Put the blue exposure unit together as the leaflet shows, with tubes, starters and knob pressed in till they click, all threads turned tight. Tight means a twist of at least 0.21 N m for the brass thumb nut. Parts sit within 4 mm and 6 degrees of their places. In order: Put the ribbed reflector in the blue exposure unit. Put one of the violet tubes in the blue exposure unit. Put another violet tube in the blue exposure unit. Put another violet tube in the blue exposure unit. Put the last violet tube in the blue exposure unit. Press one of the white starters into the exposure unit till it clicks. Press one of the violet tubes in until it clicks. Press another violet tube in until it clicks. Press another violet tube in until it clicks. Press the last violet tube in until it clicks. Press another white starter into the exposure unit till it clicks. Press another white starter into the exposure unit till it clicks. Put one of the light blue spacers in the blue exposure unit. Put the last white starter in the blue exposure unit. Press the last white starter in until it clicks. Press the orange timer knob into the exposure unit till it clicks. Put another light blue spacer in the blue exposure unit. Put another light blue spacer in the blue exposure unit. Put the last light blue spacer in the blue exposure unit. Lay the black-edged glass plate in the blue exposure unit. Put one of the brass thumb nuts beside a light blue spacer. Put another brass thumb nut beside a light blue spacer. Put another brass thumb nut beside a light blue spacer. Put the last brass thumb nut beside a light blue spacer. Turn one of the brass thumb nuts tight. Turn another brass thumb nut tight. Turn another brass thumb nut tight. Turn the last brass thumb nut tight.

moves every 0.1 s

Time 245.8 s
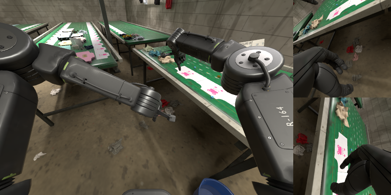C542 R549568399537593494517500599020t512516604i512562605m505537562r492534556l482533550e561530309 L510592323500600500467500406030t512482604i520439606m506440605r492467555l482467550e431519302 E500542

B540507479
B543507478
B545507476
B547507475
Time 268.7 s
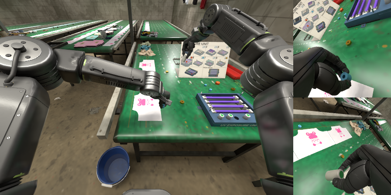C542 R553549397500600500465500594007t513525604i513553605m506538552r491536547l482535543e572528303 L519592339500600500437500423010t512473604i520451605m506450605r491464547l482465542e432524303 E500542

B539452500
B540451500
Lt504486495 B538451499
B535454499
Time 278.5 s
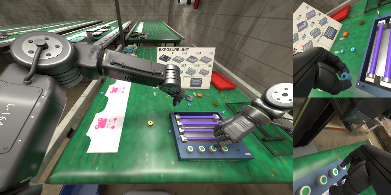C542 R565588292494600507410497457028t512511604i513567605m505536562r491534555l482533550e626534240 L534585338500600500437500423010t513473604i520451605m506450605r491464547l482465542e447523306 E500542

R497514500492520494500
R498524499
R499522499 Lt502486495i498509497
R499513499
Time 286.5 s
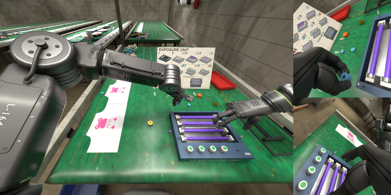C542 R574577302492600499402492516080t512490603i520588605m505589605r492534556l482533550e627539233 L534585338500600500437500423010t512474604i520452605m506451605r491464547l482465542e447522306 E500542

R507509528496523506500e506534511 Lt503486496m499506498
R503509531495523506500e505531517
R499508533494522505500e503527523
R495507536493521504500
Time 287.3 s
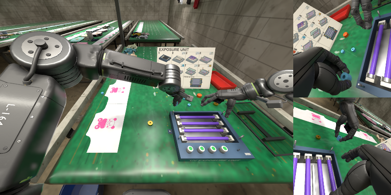C542 R572582326482598491422491562080t512490603i520588605m505589605r492534556l482533550e628554249 L534586338500600500437500423010t513473604i520452605m505451605r491464547l482465542e447523306 E500542

R494493539497520494500e493483532 Le501500500
R498489536498519493500e492478527
R503486533500519492500e492475522
R507483530501519491500e492473517
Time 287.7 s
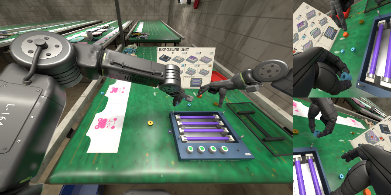C542 R572578339488599492437499578080t512490603i520588605m505589605r492534556l482533550e625548259 L534585338500600500437500423010t513473604i520452605m505451605r491464547l482465542e447522306 E500542

R511482526502519491500e492472512
R513481523503518492500e493473507
R515481519504516493500e493475505
R515482515504514493500e494478502
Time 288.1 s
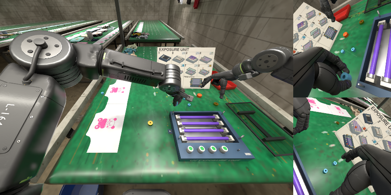C542 R577572347495600496454501589080t512490603i520588605m505589605r492534556l482533550e623538262 L534585338500600500437500423010t513473604i520452605m505451605r491464547l482465542e447522306 E500542

R514484511504512494500e495481500
R511486508503510496500e496485500
R507490505502507497500e497490500
R503494502
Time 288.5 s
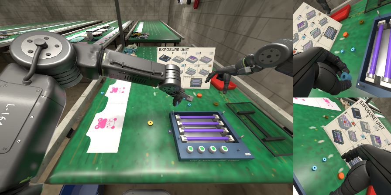C542 R581568350499600499464500593080t512490603i520588605m505589605r492534556l482533550e621533262 L534585338500600500437500423010t513473604i520452605m505451605r491464547l482465542e447522306 E500542

hold
hold
hold
R503505510t500508501i500496501m500496500
R507512523t500513501i500490501m500490500e495507519 L498499498
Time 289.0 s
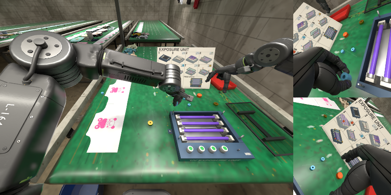C542 R582569352500600500465500594080t513493604i519585606m505587605r492534556l482533550e621532263 L534585338500600500437500423010t513473604i520452605m505451605r491464547l482465542e447522306 E500542

R513520539t500515501i500489500m500488500e490509531
R516526550t500512500m500488500e484508540
R518530556501500500500t500506500i501493499m500488500e479507543
R519532558t500507500m500493500e474510548
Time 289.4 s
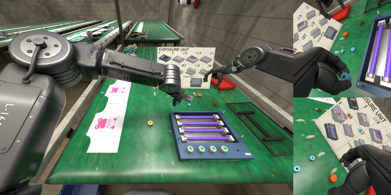C542 R587578369500600499465501594054t513507604i520574605m505572605r492534556l482533550e616535274 L534585338500600500437500423010t513473604i520452605m505451605r491464547l482465542e447522306 E500542

R518536556i500495500m500495500e471516549
R517541551i500495500m500497500e469522547
R512548538t501511499i499494500m500494499r500500499l500500499e474527538
R508550524t500501500i500498500m500498500r500501500l500501500e482529525
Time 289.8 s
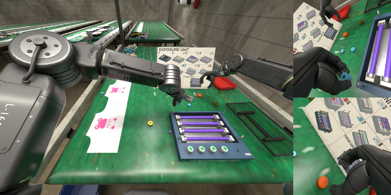C542 R592592385499600499465501594040t513515604i520567605m505567605r492534555l482533550e606541289 L534585337500600500437500423010t513473604i520452605m505451605r491464547l482465542e447522305 E500542

R504547511t500510499i500494500m500495500r500500499l500500499e490526515
R501540503t500495500i500501500m500501501r500500501l500500501e495520507
R499526500t500496500i500501500
hold
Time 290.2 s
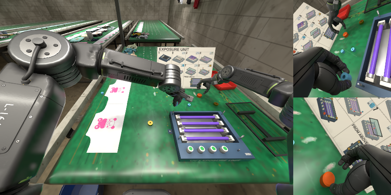C542 R593605387500600500465500594041t513513604i520567605m505567606r492534556l482533551e604548293 L534585337500600500437500423010t513473604i520452605m505451605r491464547l482465542e447522305 E500542

R499503499
Rl500500499
L499499499
hold
hold
hold
R498498499
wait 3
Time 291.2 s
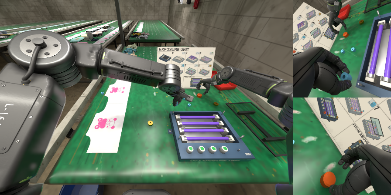C542 R593605388500600500465500594043t513512604i520568605m505567606r492534556l482533550e604548293 L534585337500600500437500423010t513473604i520452605m505451605r491464547l482465542e447522306 E500542

R499507498
R498515497
R498522497
R498523497
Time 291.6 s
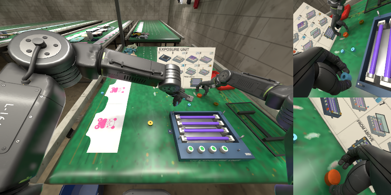C542 R593610387500600500465500594043t513512604i520568605m505567606r492534556l482533550e604550293 L534585337500600500437500423010t513473604i520452605m505451605r491464547l482465542e447522306 E500542

R499516498
hold
hold
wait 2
Rt500505500i500495500m500494500
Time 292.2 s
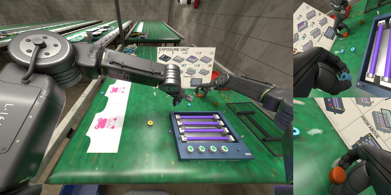C542 R593614387500600500465500594043t513511604i520568605m505567606r492534556l482533550e604553293 L534585337500600500437500423010t513473604i520452605m505451605r491464547l482465542e447522306 E500542

hold
Rt500505500i500495500m500494500
Rt500504500i500495500m500494500
Rt500504500i500495500m500494500
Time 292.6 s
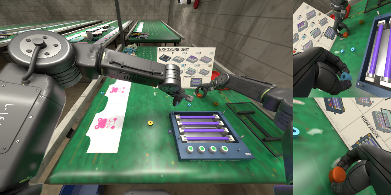C542 R593614387500600500465500594033t513516604i520563605m505561606r492534556l482533550e604553293 L534585337500600500437500423010t513473604i520452605m505451605r491464547l482465542e447522306 E500542

Ri500495500m500494500
Rt500499500i500495500m500499499
Ri500495500m500500499
Rt500504500i500499500m500497499r500500499
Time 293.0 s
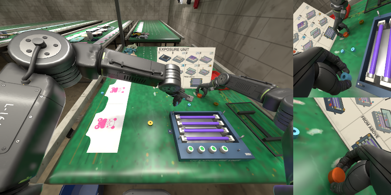C542 R593614387500600500465500594029t513516605i520557606m505557605r492534556l482533550e604553293 L534585337500600500437500423010t513473604i520452605m505451605r491464547l482465542e447522306 E500542

Rt501511498i500498499m500494499r500500498l500500499
Rt501514497i499497498m500493498r500500497l501500498
Rt501511498i499497499m500495498
R499497499t500510498i499495499m500494498r500500497l501501498
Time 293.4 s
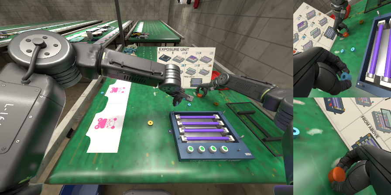C542 R593614387500600500465500594025t513519604i520557605m505556605r492534554l482533548e604553293 L534585337500600500437500423010t513473604i520452605m505451605r491464547l482465542e447522306 E500542

R499494499t500510498m500493498l501500498
R499486499r500500498
R499474498t500511498r500500498l500500498
R499460498r500500498l500500498e501482496
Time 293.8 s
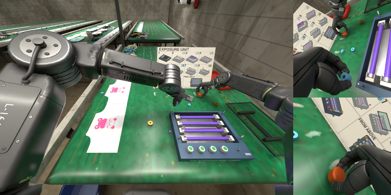C542 R593610387500600500465500594025t513519604i520557605m506556606r492533551l483533546e604551293 L534585337500600500437500423010t513473604i520452605m505451605r491464547l482465542e447522305 E500542

R499446497m499493497r500500498e501476495
R498443488500498500500t500512497r500500498l500500498e507474488
R498448473500495500500m499492497l500501499e517476477
R499462456500492500500t500513497i499494498r500501498l500501499e528484463
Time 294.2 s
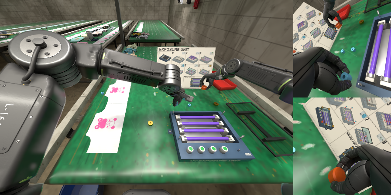C542 R593593384500600500463500593025t513519604i520557605m505556605r492533549l482533544e608542288 L534585337500600500437500423010t513473604i520452605m505451605r491464547l482465542e447522305 E500542

R499478441500488500500t501515497i499493498m500492497e534492452
R499490431500486500500l500501499
R498497426499484500500r499501499
R498499425499483500500
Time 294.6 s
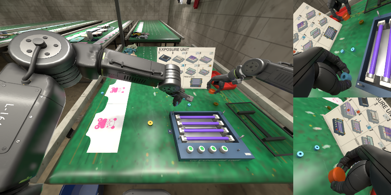C542 R593587363500600501450499586025t513519604i520557605m505556605r492534547l482535543e620542270 L534585337500600500437500423010t513473604i520452605m505451605r491464547l482465542e447522306 E500542

R497500424499483500500
R497500424499483500500
R498500424499483500500
R498500424499483501500t500514497i500494499m500491497r500501500
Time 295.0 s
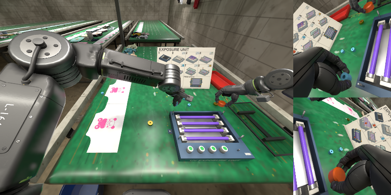C542 R593587338501600502434499575025t513519604i520557605m505556605r491535547l482535543e627551250 L534585338500600500437500423010t513473604i520452605m505451605r491464547l482465542e447522306 E500542

R498500424498483501500
R498501424498483500500
R498501424499483500500
R498506427499484500500e490519444
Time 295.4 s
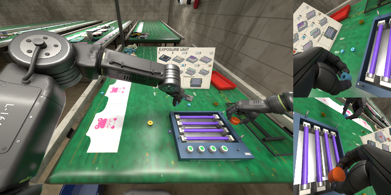C542 R592587313500600502421499561025t513519604i520557605m505556605r491536547l482535543e628562230 L534585338500600500437500423010t513473604i520452605m505451605r491464547l482465542e446522306 E500542

R498514431499485500500e487507441
R499523445498489500500e487495450
R499530465498493500500e491485464
R499528483e495485481
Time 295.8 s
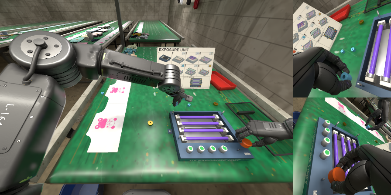C542 R592594294500600501413499550025t513519604i520557605m505556605r491536547l482535543e624563213 L534585338500600500437500423010t513473604i520452605m505451605r491464547l482465542e447522306 E500542

Re498490493
hold
R500502499
hold
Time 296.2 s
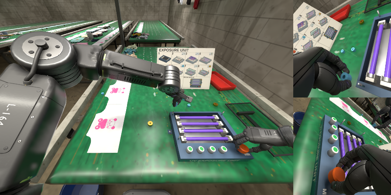C542 R592600292500600500413500549025t513519604i520557605m505556605r491536547l482535543e623562210 L534586338500600500437500423010t513473604i520452605m505451605r491464547l482465542e447523306 E500542

R499499499 Lt503485495m500506497
R499499499501500500500
R498501499503500501500
R497503500505500503500
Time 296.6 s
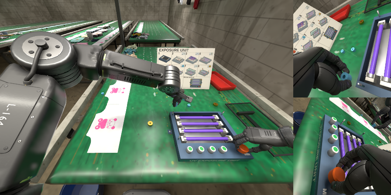C542 R592600292499600502413498549025t513519604i520557605m505556605r491536547l482535543e623562210 L534586338500600500437500423010t513473604i520451605m506451605r491464547l482465542e447523306 E500542

R497505500
R498506499t502515496
R499506499
R499506499501500500500
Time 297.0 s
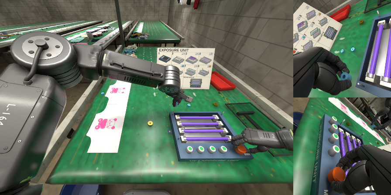C542 R592602292497600504413495548025t514519604i520557605m505556605r491536547l482535543e623563208 L534586338500600500437500423010t513473604i520451605m506451605r491464547l482465542e447523306 E500542

R499506499
R499507499
R499505499
Rt500514497m499491496
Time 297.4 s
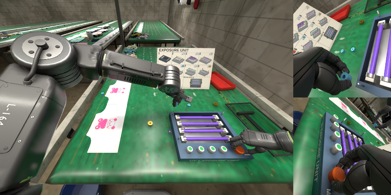C542 R592605293497600505413495548025t514519604i520557605m505556605r491536547l482535543e622563208 L534586338500600500437500423010t513473604i520451605m506451605r491464547l482465542e447523306 E500542

hold
hold
R499502499
R499504499t501525492i498488496m500486494l500500501
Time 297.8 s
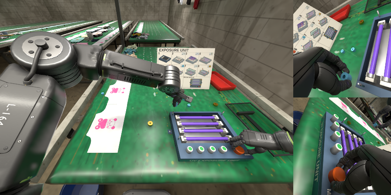C542 R592605293497600505413495548024t514519604i520557605m505555605r491536547l482535543e622563208 L534586338500600500437500423010t513473604i520451605m506451605r491464547l482465542e447523306 E500542

R499507499t504539482i497481493m500480490r500500501
R499510499t505542478i497479491m499478488
R500511499t505543478i497479492m498477488r500501500
R500513499m495478490l500500499
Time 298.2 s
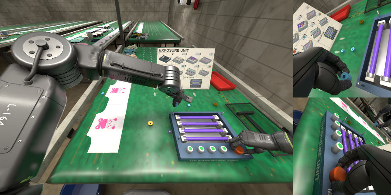C542 R592606293497600506413495549022t513520604i522554604m507555604r492536548l482535544e623562209 L534586338500600500437500423010t513473604i520451605m506451605r491464547l482465542e447523307 E500542

Rt506543477
R500510499r500500499
R500504500
R500497500
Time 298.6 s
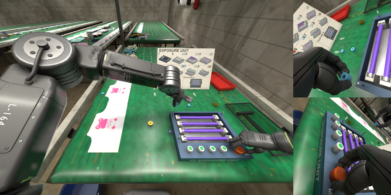C542 R592606293497600505413495548022t512520604i522554605m507556605r492536547l481535543e623562209 L535586338500600500437500423010t513473604i520451605m506451605r491464547l482465542e448523307 E500542

R500496499
hold
hold
hold
R499498499
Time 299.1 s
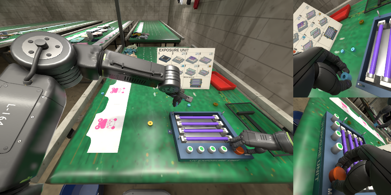C542 R592605292497600505413495548022t513521604i522555605m507556605r492536547l481535543e622562208 L534586338500600500437500423010t513473604i520451605m506451605r491464547l482465542e447523306 E500542

hold
Rt502523492i497489496m498487495
R499497499t500501500i500499500m500499500
Rt500499500i500501500m500501500
Rt500499500i500502500m501502500
Rt500499500i500502500m500502500
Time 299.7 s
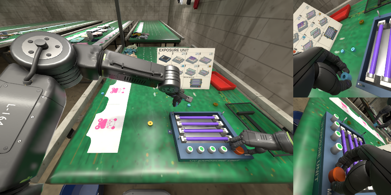C542 R592605292497600505413495548027t513518604i522557605m507558606r492536547l481535543e622562208 L534586338500600500437500423010t513473604i520451605m506451605r491464547l482465542e447523306 E500542

Rt500498500i500502500m500502500
R499490500t500493500i499508500m499508500r500499503l500499503
R499476500i498508500m499507499
R497463507500501500500t500496500i498506500r500498506l501499505
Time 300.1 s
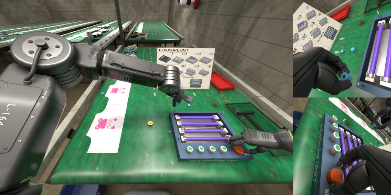C542 R592602293497600505413495548039t513513604i522564605m506564606r492535549l481534545e623562208 L534586338500600500437500423010t513473604i520451605m506451605r491464547l482465542e447523306 E500542

R493455520500502500500t500499500r500500503l501499502
R487461537499504500500t500501500m499500500r500500503e516492544
R482475554499506500500r500500502l500500501
R478488566499507500500t500501500
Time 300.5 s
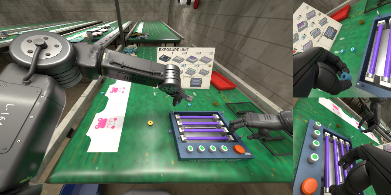C542 R589588303498600504415496552041t513512604i520566605m505566605r492535553l482533547e627558221 L534585338500600500437500423010t513473604i520451605m506451605r491464547l482465542e447522306 E500542

R476495572499508500500t500501500r500500502
R475498574499509499500l500500501
R475499575500510499500r500500501l500500501e494487576
R475500576500510499500r500499501l500500501e487486575
